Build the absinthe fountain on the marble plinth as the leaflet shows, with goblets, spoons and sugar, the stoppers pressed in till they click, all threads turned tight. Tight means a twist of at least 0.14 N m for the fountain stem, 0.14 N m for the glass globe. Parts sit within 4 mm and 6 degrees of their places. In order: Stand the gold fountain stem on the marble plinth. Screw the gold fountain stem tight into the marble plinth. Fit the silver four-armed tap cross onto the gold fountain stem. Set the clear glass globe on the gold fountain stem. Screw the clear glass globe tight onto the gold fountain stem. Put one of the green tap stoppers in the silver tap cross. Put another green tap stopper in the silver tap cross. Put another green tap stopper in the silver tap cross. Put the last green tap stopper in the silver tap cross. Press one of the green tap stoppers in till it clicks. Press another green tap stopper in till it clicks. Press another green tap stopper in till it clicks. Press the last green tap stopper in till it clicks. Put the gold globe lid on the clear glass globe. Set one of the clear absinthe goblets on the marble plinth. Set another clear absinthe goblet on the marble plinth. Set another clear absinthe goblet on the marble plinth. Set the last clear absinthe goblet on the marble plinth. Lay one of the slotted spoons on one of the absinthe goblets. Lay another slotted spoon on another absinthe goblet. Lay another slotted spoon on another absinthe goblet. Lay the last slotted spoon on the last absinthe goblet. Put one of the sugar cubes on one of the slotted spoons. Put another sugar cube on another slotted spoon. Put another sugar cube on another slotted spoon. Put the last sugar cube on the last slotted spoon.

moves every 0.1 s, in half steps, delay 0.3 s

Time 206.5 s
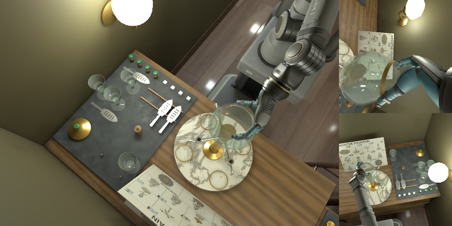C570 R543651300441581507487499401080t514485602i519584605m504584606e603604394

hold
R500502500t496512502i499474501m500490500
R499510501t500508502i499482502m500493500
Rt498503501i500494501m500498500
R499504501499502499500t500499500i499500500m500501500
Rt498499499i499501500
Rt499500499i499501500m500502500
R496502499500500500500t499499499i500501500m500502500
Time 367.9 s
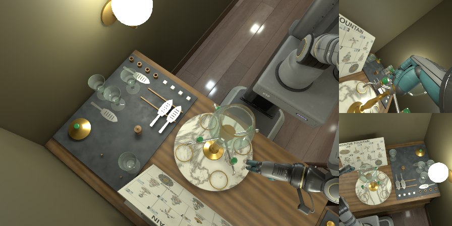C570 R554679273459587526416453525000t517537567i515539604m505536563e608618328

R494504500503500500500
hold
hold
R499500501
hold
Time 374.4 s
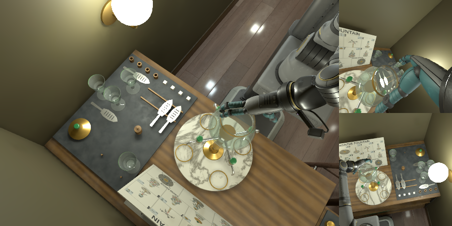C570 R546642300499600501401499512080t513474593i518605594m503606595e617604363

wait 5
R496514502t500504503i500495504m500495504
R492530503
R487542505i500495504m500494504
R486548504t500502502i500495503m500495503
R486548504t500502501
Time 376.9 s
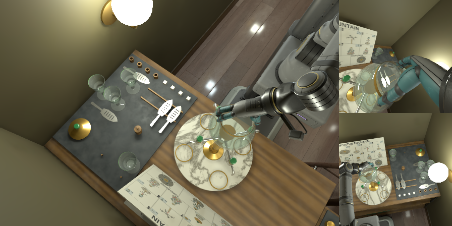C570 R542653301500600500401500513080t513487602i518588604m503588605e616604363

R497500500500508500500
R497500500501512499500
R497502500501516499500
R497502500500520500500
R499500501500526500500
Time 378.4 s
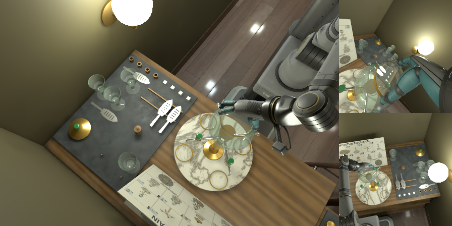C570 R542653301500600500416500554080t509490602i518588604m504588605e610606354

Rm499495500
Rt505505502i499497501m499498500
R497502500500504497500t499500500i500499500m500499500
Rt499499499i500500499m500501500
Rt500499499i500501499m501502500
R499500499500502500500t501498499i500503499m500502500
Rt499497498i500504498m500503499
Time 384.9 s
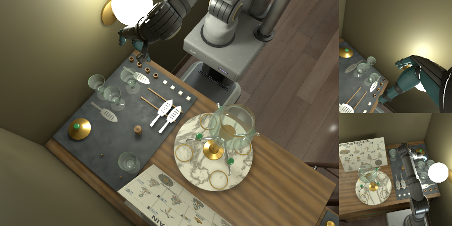C570 R471652355500600500421500562080t512489603i520589604m505590605e537611405

R499552499e500554500
R499550499e500554500
R497540500e499554499
R499524501e500538500
hold
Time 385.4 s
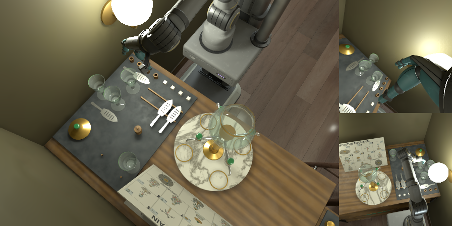C570 R471662355500600500421500562080t512489603i520589604m505590605e538622405

hold
hold
R496504499t500501500m500499500
R477518495496494504500t500506501i500494501m500493500
R454538491490488508500t500511501i500489501m500488500
R427560482488482511500t500515501i500487500m500487500
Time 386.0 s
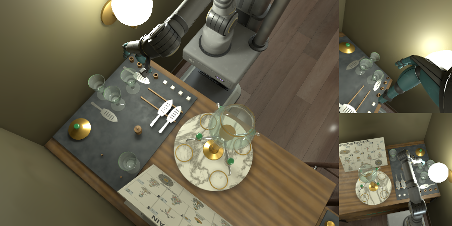C570 R471667355500600500421500562080t512489603i520589604m505590605e537629405

R407576475486480512500t500514500i500489499m500487500
R396588465486480512500t500512500i500489500m500488500
R392594459485482511500t500505500i500497500m500497500
R394596453485486511500t500503500i500498500m500499500
R397598447483488509500t500502500i500499500m500499500
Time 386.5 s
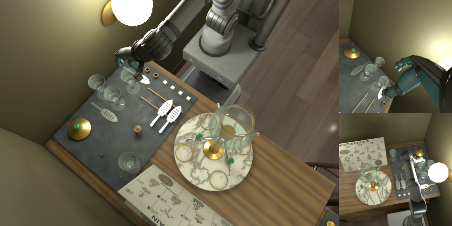C570 R463674353496600495417500556062t512502604i520576605m505577605e535629404

R402600444482492511500t501506500i500496500m500496500
R405602441479496514500t500502500i500498500m500498500
R408606441475502515500t500502500m500499500
R411608443471506517500t500499500i500499500m500499500
R410610451467510519500
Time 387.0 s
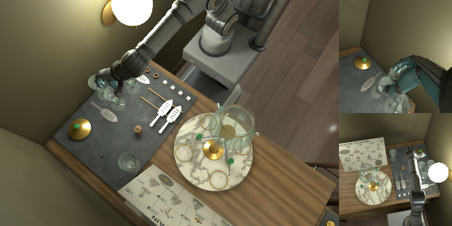C570 R440694343490598484412499547044t513512604i520569605m505569605e524636395

R409612458466512520500
R405610471463516520500
R404602483461518522500
R413584497467518519500e466586463
R431562505474514514500
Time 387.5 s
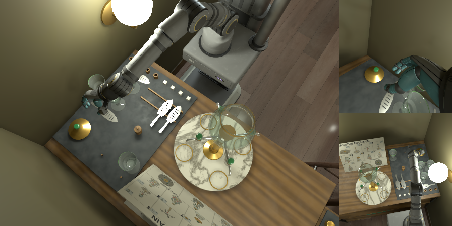C570 R421715332478592467414498551042t513512604i520567605m505567605e512650385

R454536507483510509500
R475518504
R487508502494502503500
hold
hold
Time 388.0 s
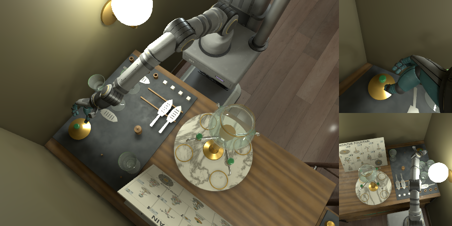C570 R405731330464580453420500560042t513512604i520567605m505567605e504665379

hold
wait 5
R501498501
hold
R503498500
hold
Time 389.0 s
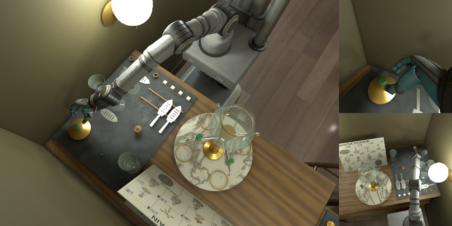C570 R404732330463579451420500561042t513512604i520567605m505567605e504667379

hold
R500500500
hold
R494508495
R484522485
R475538480
R473544479
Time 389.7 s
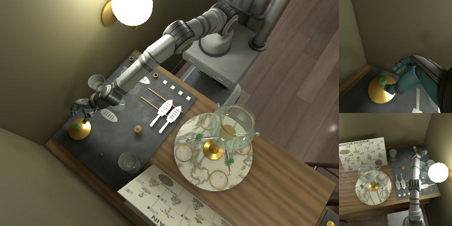C570 R404732330463579451420500561042t513512604i520567605m505567605e504666378

R476546479
R482544481
R487536485
hold
hold
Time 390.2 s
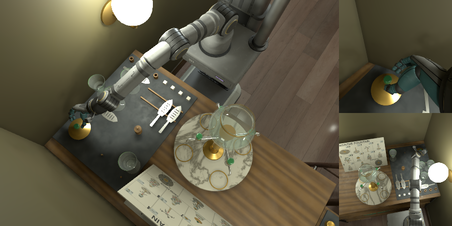C570 R400738327463579451420500561042t513512604i520567605m505567605e500677378

hold
Rt500505500i500495500m500495500
hold
Ri500495500m500495500
Rt500504500i500495500m500495500
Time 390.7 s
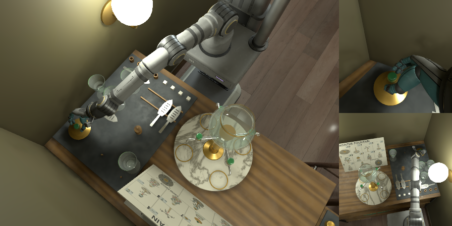C570 R398743325463579451420500561042t513512604i520567605m505567605e498684378

Rt500504500i500495500m500495500
Rt500504500i500495500m500495500
Rt500504500i500495500m500495500
Rt500504500i500495500m500495500
Rt500504500i500495500m500495500
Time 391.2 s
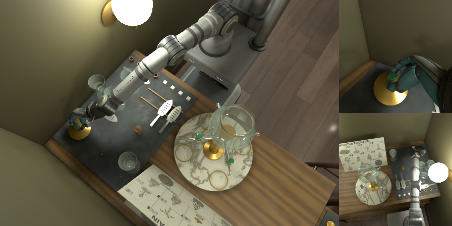C570 R398743325463579451420500561028t513518604i520559605m505559605e498684378

Rt500502500i500495500m500495500
Rt500504499i500499499m500499499
Rt501511497i499496498m500497498
Rt501517495i499494498m500495497
Ri499493498m500494497
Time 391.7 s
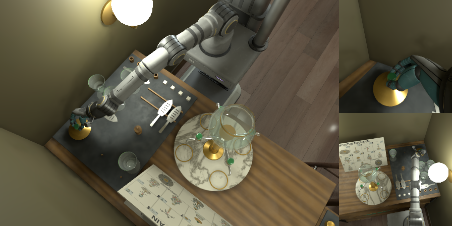C570 R398743325463579451420500561018t513522605i520553606m505552606e498684378

Rt501515495i499491497m500493497
Ri498491497m500492497
hold
hold
R500486500
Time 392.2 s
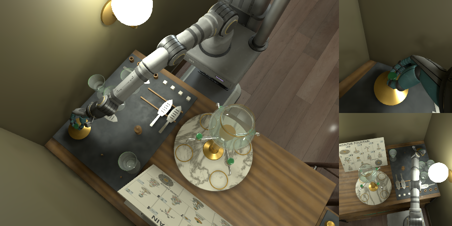C570 R398743325463579451420500561015t513525604i521553605m505553605e498684378

R500472500
R500454500
R500444500
R500442500
R500446500
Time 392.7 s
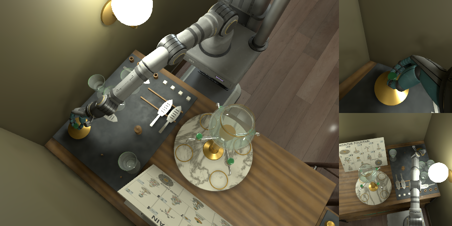C570 R398741325463579451420500561015t513524604i520553605m506552605e498683378

R500462500
hold
hold
hold
hold
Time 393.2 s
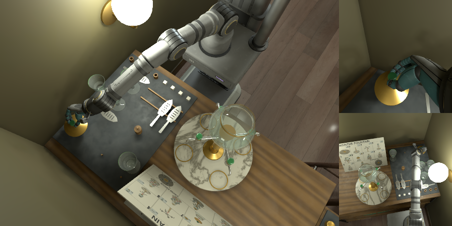C570 R398731325463579451420500561015t513524604i520553605m506552605e499677379

R523482499
R547464496500498500500
R575440495500496500500e561392493
R596426495500494500500
R607416495500494500500
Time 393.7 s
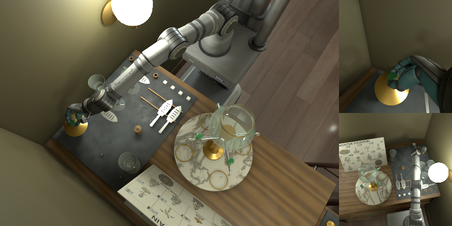C570 R400730324463579451420500561015t513524604i520553605m506552605e499676379

R613412494500492497500
R616410494500492497500
R614408493500490497500
R614408493500490500500
R613406492500490500500
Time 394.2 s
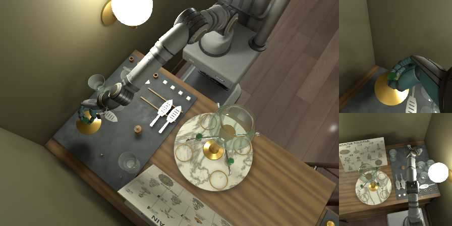C570 R419714322465578449418500557015t513524604i520553605m506552605e513654379

R613406492500490500500
R613404492500488500500
R610402492501488499500
R609400493501488499500
R607400492499488499500
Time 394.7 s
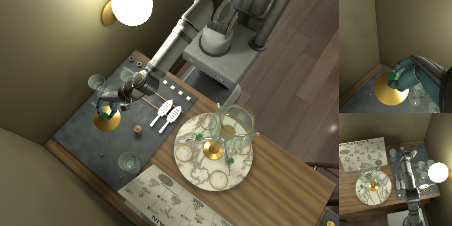C570 R442696321468578446414501551015t513524604i520553605m506552605e528637389

R607400492499488499500t503515496
R607400492499488499500
R607400492500486500500
R607400492500486500500
R607400495499488499500
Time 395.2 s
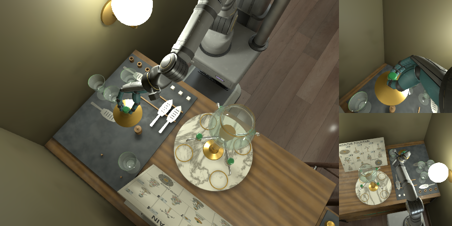C570 R462678319472578443411501545015t513524604i520553605m506552605e539629402

R609402493499488499500
R609404493499488499500
R610408492499486499500
R612410493499486499500
R617416493500486497500
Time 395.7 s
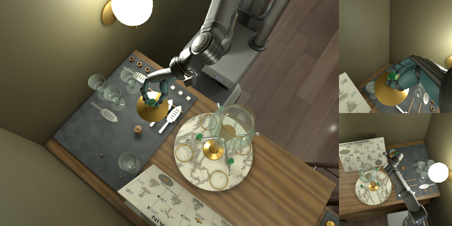C570 R486657317478577440407502536015t514524604i520553605m506552605e545626411

R621424491500486497500
R627438491500486497500
R631452489499484499500
R633470488497482497500
R630486488497482497500
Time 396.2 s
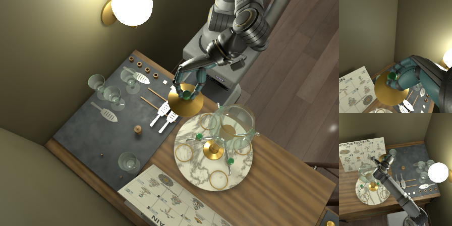C570 R510639315485577438404503527015t514524604i520553605m506552605e548626414

R610500489499484499500
R584508490499486499500
R552510493
hold
R510502498
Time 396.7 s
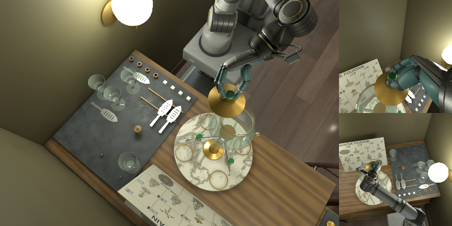C570 R536635312492576436401504516015t514524604i520553605m506552605e550626413

hold
hold
hold
R497500500t501515496m499494498
hold
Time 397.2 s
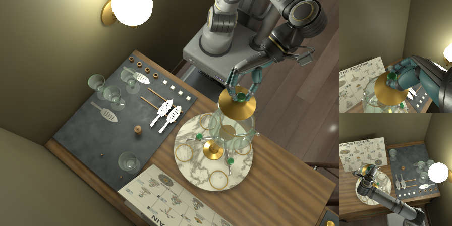C570 R541636311495576435401504513015t514524604i520553605m506552605e551626412

hold
hold
hold
R494498500
hold
hold
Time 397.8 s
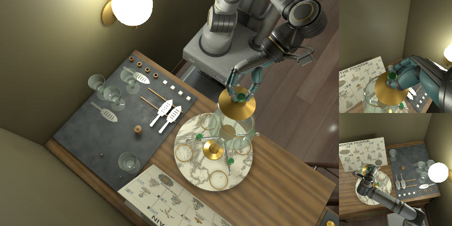C570 R541636311495576435401504513015t513524604i520553605m505552605e551626412

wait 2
R500504479
R505510459
R507514447499498499500
R506516452
R504518466
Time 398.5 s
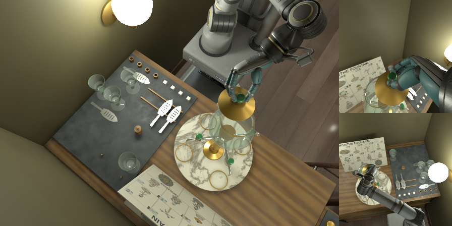C570 R541636310495576435401504513015t513524604i520553605m505552605e550626411

R501520482499500499500
R500522492
R497522497
R497516500
hold
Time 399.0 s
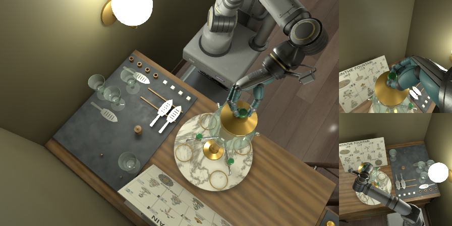C570 R542640302496576435401505512015t513524604i520553605m505552605e550628404

hold
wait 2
Rt500508498i499496499m500497499
Rt499500500i500499500m500500501
Rt500499500i500501500m500501500
Rt500499500i500502500m500502500
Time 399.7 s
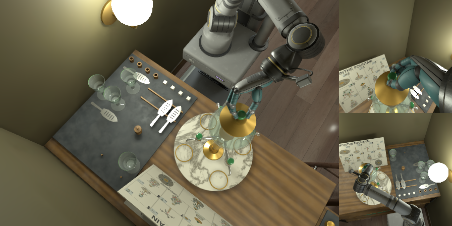C570 R542643302496576435401505513015t513524604i520553605m505552605e550628404

Rt500498500i500502500m500502500
Rt500498500i500503500m500503500
Rt500494500i500506500m500508500
Rt500495500
Rt500497500m501505500
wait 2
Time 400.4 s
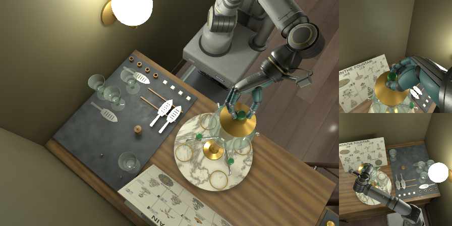C570 R542643302496576435401505513024t512520605i520558605m505557606e550628404

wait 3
R496472510
R494446522
R473430532500502500500
R445436539499504501500t500498500i500502500m500502500
R411470535496508502500t500493500i500507500m500507500
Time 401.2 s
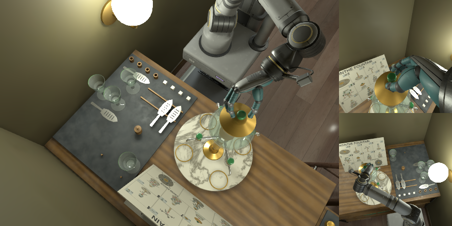C570 R542641302496576435401505513032t512517605i520561605m506562606e550628404

R387510527496510504500t500487500i500513500m500512500
R373546515496510504500t500484500i500516500m500516500
R373570506497510506500t500482500i500517500m500517500
R378586497496508507500t501484498i500515498m500516499
R385596493499508507500i500510498
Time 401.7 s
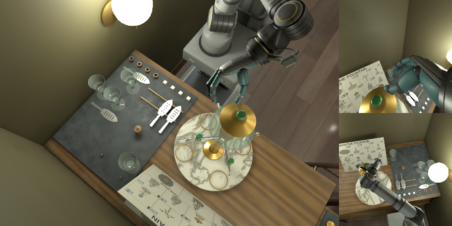C570 R529634309492574434401504516050t512508605i520571606m506571606e549627410

R390602487499508507500i500505499
R394606483500508506500
R397608480500506506500t500499500
R400612477502504504500
R404614475502504504500
